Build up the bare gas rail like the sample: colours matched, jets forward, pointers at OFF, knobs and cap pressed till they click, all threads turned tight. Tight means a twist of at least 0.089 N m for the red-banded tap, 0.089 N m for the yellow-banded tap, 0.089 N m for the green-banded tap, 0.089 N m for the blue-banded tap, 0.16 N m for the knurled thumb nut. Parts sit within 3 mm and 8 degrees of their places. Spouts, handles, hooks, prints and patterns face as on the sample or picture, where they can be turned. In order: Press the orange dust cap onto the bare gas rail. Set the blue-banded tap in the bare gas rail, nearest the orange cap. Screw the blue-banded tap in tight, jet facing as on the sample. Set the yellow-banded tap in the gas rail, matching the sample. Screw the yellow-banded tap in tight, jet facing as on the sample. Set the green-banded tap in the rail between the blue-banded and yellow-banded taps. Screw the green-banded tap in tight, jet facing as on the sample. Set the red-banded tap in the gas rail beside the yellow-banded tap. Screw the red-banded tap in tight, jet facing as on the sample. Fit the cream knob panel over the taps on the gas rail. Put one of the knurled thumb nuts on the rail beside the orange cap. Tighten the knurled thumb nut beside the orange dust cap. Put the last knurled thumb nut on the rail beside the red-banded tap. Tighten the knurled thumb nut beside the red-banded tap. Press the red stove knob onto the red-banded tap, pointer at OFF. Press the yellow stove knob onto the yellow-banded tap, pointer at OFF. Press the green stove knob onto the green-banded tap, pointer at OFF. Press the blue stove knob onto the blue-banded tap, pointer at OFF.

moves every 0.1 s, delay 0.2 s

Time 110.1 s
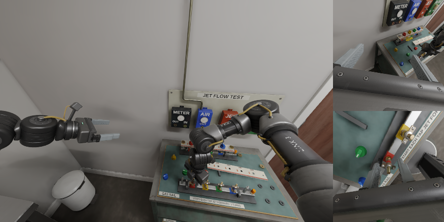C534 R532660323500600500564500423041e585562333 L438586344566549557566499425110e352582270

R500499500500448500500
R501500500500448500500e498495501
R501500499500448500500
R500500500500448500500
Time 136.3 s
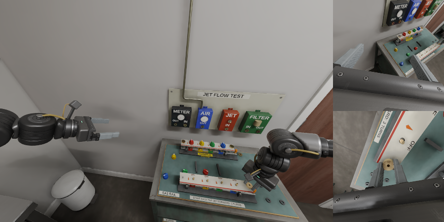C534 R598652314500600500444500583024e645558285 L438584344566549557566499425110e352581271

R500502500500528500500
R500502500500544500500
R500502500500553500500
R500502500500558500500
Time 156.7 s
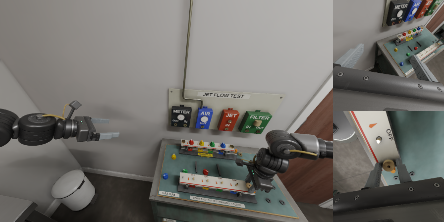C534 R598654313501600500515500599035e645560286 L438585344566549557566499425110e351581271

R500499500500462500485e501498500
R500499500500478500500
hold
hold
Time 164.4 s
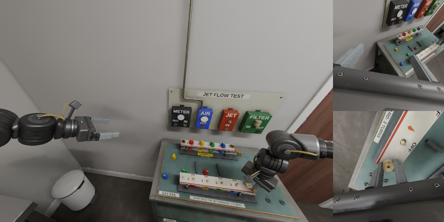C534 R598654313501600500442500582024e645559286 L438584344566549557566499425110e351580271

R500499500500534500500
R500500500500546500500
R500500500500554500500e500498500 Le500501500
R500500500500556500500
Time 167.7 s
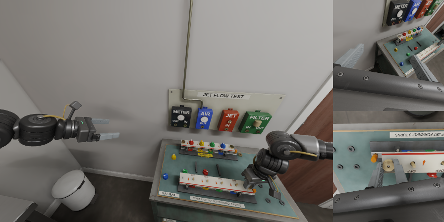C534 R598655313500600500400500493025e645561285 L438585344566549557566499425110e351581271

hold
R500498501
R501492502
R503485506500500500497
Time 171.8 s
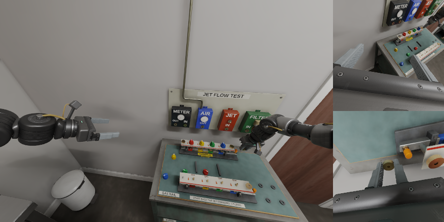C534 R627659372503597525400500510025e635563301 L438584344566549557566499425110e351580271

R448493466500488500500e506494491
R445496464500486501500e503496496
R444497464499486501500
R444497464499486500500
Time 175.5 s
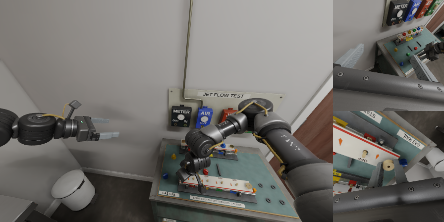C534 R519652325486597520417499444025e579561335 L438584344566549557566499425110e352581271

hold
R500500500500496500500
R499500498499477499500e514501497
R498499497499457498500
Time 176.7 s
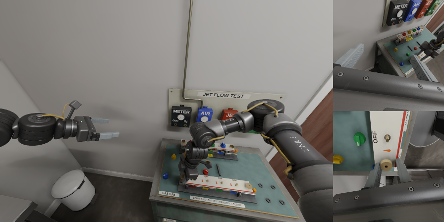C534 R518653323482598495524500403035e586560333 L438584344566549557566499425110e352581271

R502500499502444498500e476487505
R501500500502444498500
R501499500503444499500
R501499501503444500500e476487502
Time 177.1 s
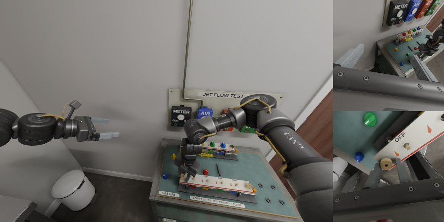C534 R519653323492599487586500449035e578556335 L438584344566549557566499425110e352581271

R502500501503444501500
R502500502502445501500
R502500501502445501500
R500499502502445501500e485488500
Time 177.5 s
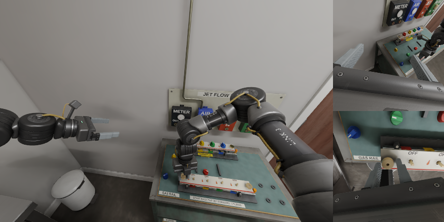C534 R519652323503599489597500525035e569551336 L438584344566549557566499425110e352581271

R500499501502444502500
R500499501501445502500
R500500501500445503500e494492498
R499500502500444503500
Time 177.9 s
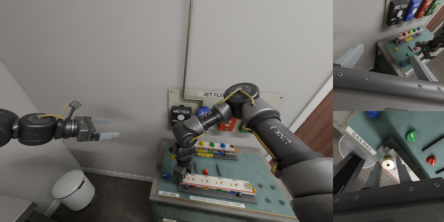C534 R520653324507600496550500586035e563547336 L438585344566549557566499425110e352581271

R499500501500444503500
R499499501499445502500e505499500
R499500501499445502500e511506501
R499500500498445502500
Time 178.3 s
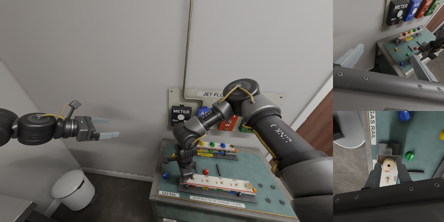C534 R519652324505600501475500597035e561544335 L438584344566549557566499425110e352581271

R500501500498447502500
R500501500498452501485
R500501500499468501500
hold
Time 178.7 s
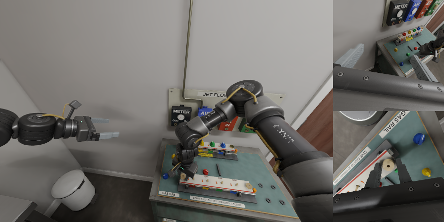C534 R519652325501600501419500559035e565545335 L438584344566549557566499425110e352581271

R500500500500498500500
hold
hold
R500500500500513500493
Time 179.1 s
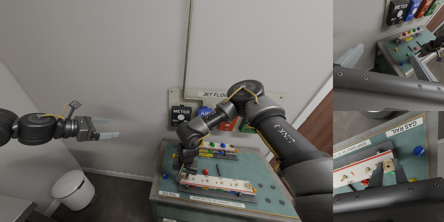C534 R519653325500600500403500526025e565545335 L438584344566549557566499425110e352581271

R500500500500527500500
R500500499500542500504e501502500
R500500499500551500500
R500500500500556500500
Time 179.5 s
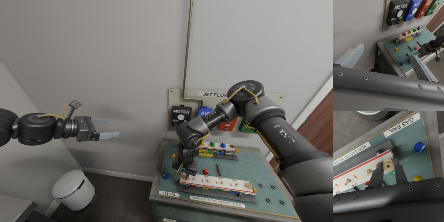C534 R519653325500600500410500543025e566546336 L438584344566549557566499425110e352581271

R500500500500557500500
R500500500500558500500
R500500500500558500500e504504501
R500500500500558500500
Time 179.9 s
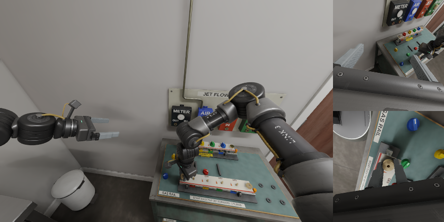C534 R519652325500600500463500593025e567547336 L438584344566549557566499425110e352581271

R500500500500558500500
R500500500500558500500
R500500500500557500500e503505500
R500500500500558500500
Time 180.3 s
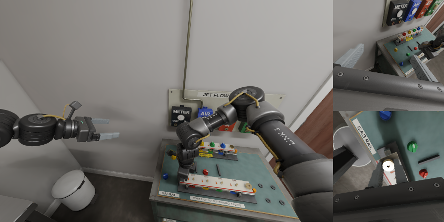C534 R519653325500600500543500590025e569551336 L438585344566549557566499425110e352581271

R500500500500558500500
R500500500500558500500
R500500500500558500500e502504500
R500500500500557500500
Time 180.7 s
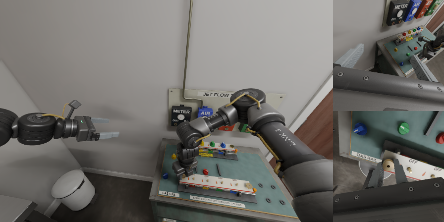C534 R519653324500600500591500541025e570553336 L438584344566549557566499425110e352581271

R500500500500557500500
R500500500500558500500
R500500500500558500500e502504500
R500500500500557500500
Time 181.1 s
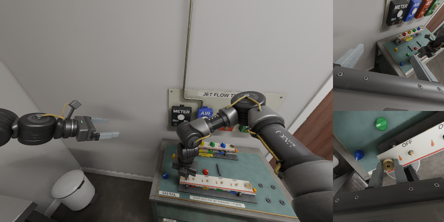C534 R519653324500600500588500453025e571555336 L438584344566549557566499425110e352581271

R500500500500557500500
R500500500500558500500
R501500500500558500500e502504500
R500500500500557500500e498496500 Le499498498
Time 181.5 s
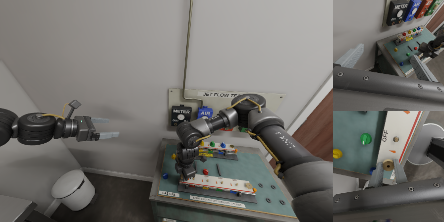C534 R519653324500600500526500403025e572557336 L438584344566549557566499425110e352581271

R501500500500556500500e496491500 Le499499499
R501500500500548500500
R501500500500537500500
R500500500500521500500
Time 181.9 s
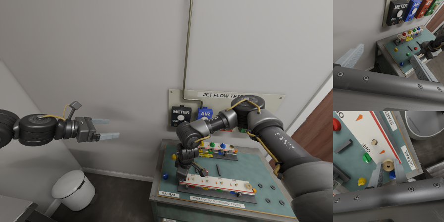C534 R519653325500600500449500414025e572558336 L438585344566549557566499425110e352581271

hold
hold
hold
R500500500500500500510
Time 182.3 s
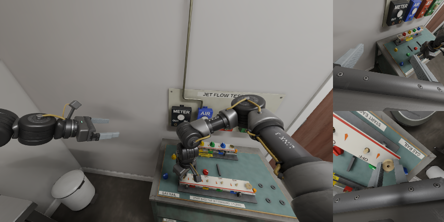C534 R519653325500600500422500437025e572558336 L438584344566549557566499425110e352581271

hold
hold
hold
R500500499500498500500
R500500499500487500500
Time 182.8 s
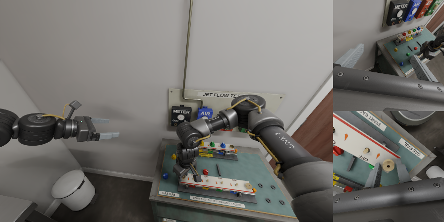C534 R519653325500600500422500437035e572558336 L438584344566549557566499425110e352581271

R501500500500473500500
R501499500500458500500e498492500
R500499500500447500500
R499499500500442500500
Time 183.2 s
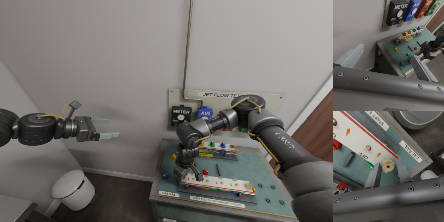C534 R519653324500600500435500424035e572558336 L438585344566549557566499425110e352581271

R500500500500441500500
R500500500500440500500e496493500
R500500500500441500500
R500500500500441500500
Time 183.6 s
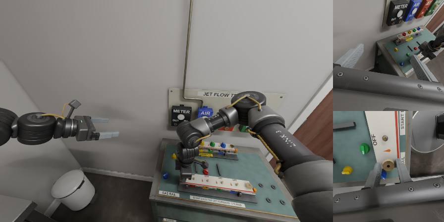C534 R519652324500600500497500400035e571555336 L438584344566549557566499425110e352580271

R500500500500441500500e497493500
R500500500500441500500
R500500500500440500500
R500500499500441501500
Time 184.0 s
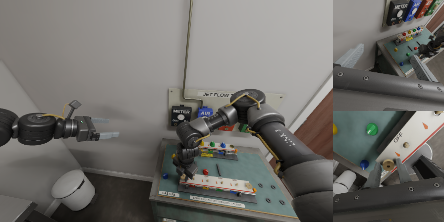C534 R519653324500600500579500438035e570552336 L438584344566549557566499425110e352581271

R501500500500441501500e496491499
R501500500500441500500
R500499500500441500500
R500499499500441500500
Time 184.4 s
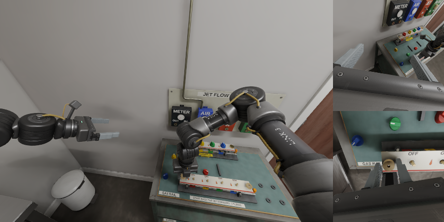C534 R519653324500600500599500517035e568550336 L438584344566549557566499425110e352581271

R500500500500440500500
R500500500500441500500e494493499
R500500500500441500500
R500500500500441500500
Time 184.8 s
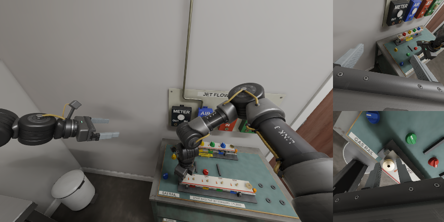C534 R519653324500600500553500585035e567547336 L438584344566549557566499425110e352581271

R500500500500441500500e502500501
R500500500500440500500
R501500500500441500500
R500500500500441500500
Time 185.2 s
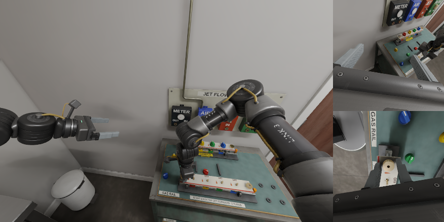C534 R519653325501600500473500596035e565545336 L438584344566549557566499425110e352580271

R500499500500442500500
R500500500499451500500
R500500500499462500500
R500500500500478500500
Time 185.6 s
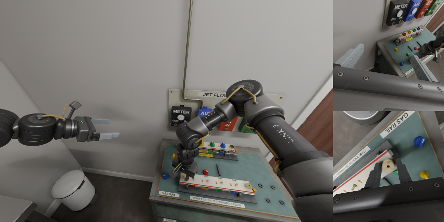C534 R519653325500600501411500545035e564545335 L438585344566549557566499425110e352581271

hold
hold
R500500500500500500485
hold
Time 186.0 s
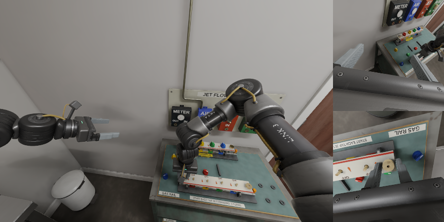C534 R519653325500600500401500511035e564544335 L438585344566549557566499425110e352581271

hold
hold
R500500500500502500500
R500500500500514500493
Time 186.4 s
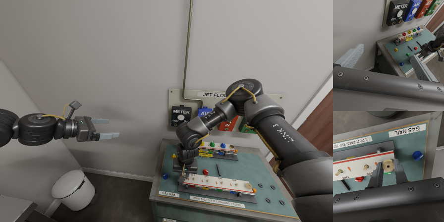C534 R519653325500600500401500511025e564544335 L438585344566549557566499425110e352581271

R500500500500528500500
R500500500500542500500
R500500500500552500504
R500500500500557500500e503505500
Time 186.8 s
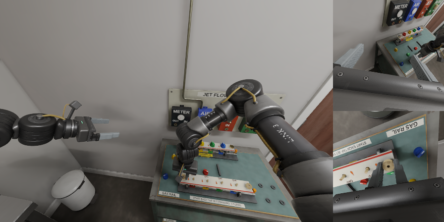C534 R519653325501600500403501523025e564545335 L438585344566549557566499425110e352581271

R500500500500559500500
R500500500500559500500
R500500500500559500500
R500500500500559500500e502505500
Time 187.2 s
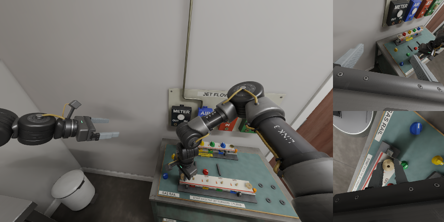C534 R519653325501600500452501588025e566546336 L438584344566549557566499425110e352580271

R500500500500559500500
R500500500500559500500
R500500500500559500500
R500500500500559500500e501506500
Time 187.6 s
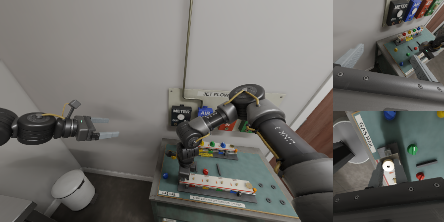C534 R519652325500600499533500594025e568549336 L438584344566549557566499425110e352580271

R500500500500560500500
R500500500500560500500
R500500500500559500500
R500500500500559500500e502504500
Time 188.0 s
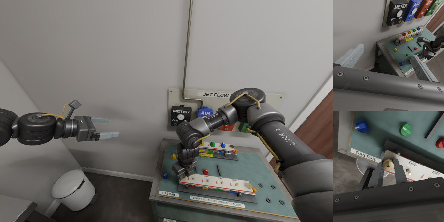C534 R519653324500600500592500539025e570552336 L438584344566549557566499425110e352581271

R500500500500559500500
R500500500500559500500
R500500500500559500500
R500500500500560500500e502504500
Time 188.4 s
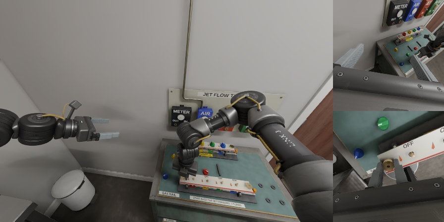C534 R519653324499600500594500467025e571555336 L438584344566549557566499425110e352581271

R500500500500559500500
R500500500500559500500
R500500500500560500500
R500500500500559500500e502505500
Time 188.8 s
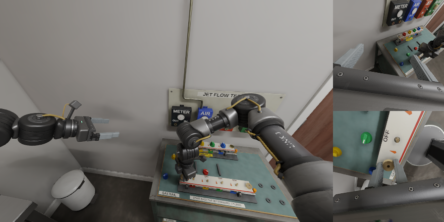C534 R519653324500600500530500404025e572557336 L438584344566549557566499425110e352581271

R500500500500557500500e499495501
R500500500500549500500e496491500
R500500500500538500500
R500500500500522500500
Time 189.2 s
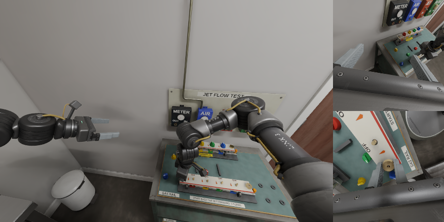C534 R519653324500600500458500409025e572559336 L438585344566549557566499425110e352581271

hold
hold
hold
R500500500500500500510
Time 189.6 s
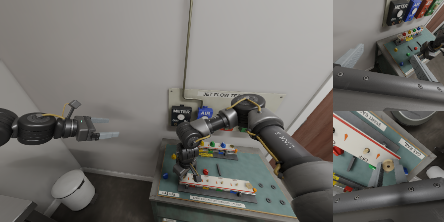C534 R519653325500600500422500437025e572557336 L438584344566549557566499425110e352580271

hold
hold
hold
hold
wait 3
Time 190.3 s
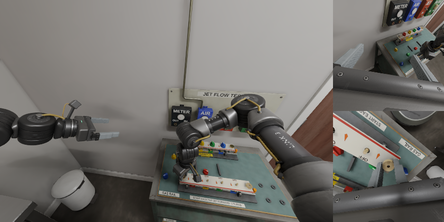C534 R519653325500600500422500437031e572557336 L438584344566549557566499425110e352580271

R501500500500498500500
R501499500500487500500
R500499499500473500500e498495500
R500500499500457500500
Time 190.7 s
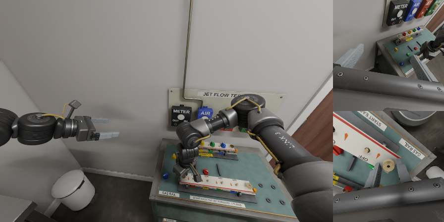C534 R519653325500600500424500435035e572557336 L438584344566549557566499425110e352580271

R500500500500447500500
R500500500500442500500e498494500
R500500500500441500500
R500500500500441500500e496491500
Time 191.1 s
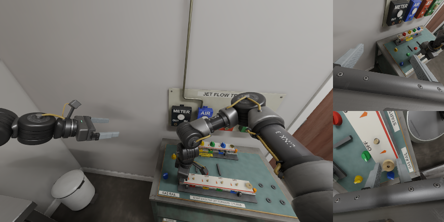C534 R519653325500600500476500403035e571556336 L438584344566549557566499425110e352580271

R500500500500441500500
R500499500500441500500
R500500500500441500500
R500500500500441500500e496493500
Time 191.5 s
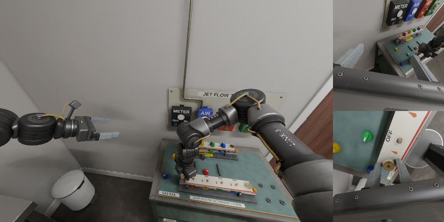C534 R519653325500600500556500417035e570553336 L438584344566549557566499425110e352581271

R500500500500441500500
R500500500500441500500
R500500499500440500500e497492500
R500500500500441500500
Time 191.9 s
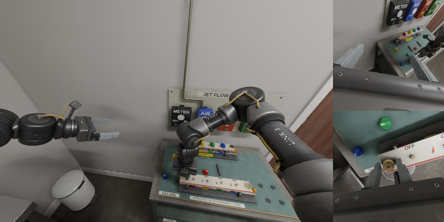C534 R519653325500600500599500486035e569551336 L438585344566549557566499425110e352581271

R501499500500441500500
R500500500500442500500
R500500500500441500500e495492499
R500500500500441500500
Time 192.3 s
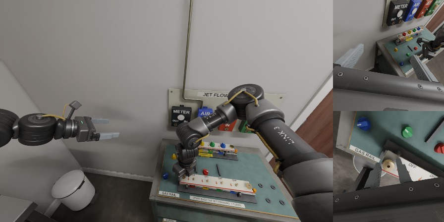C534 R519653325500600500577500564035e567548336 L438585344566549557566499425110e352581271

R500499500500441500500
R500499499500441500500
R500500499500441500500e503504501
R501500500500441500500
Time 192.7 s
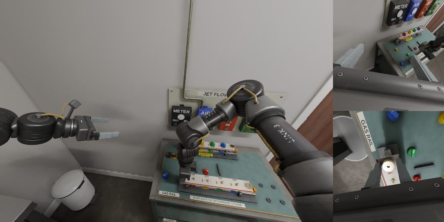C534 R519652325501600500504500600035e565545335 L438584344566549557566499425110e352580271

R501500500499441500500
R500500500500440500500e495493499
R499500500500443500500
R500500500500451500500
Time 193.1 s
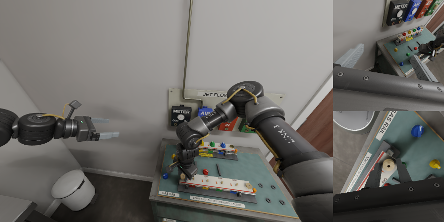C534 R519653324501600500436500577035e565546336 L438584344566549557566499425110e352581271

R500500500500462500500
R501500500500478500500
R501500500500491500500
hold
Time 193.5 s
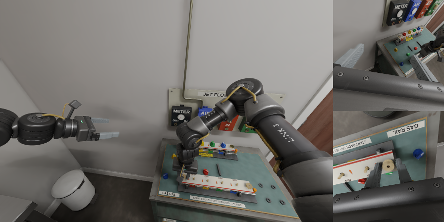C534 R519653325500600501401500514035e564544335 L438584344566549557566499425110e352581271

R500500500500500500485
hold
hold
hold
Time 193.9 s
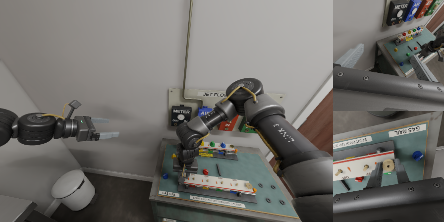C534 R519653325500600501401500510029e564543335 L438584344566549557566499425110e352581271

R500500500500503500500
R500500500500514500493
R500500500500527500500e500501500
R500500500500542500500
R500500500500553500504
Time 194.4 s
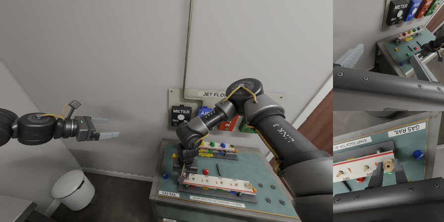C534 R519653325500600500402500518025e564544335 L438584344566549557566499425110e352581271

R500500500500558500500
R500500500500558500500e504505501
R500500500500559500500
R500500500500559500500
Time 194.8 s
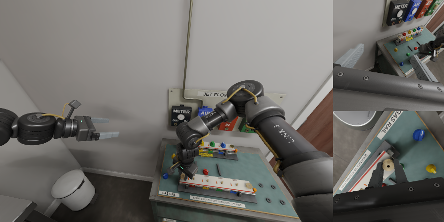C534 R519653325501600500435500576025e565546336 L438584344566549557566499425110e352580271

R500500500500559500500e506506501
R500500500500559500500
R500500500500559500500
R500500500500559500500e504505500
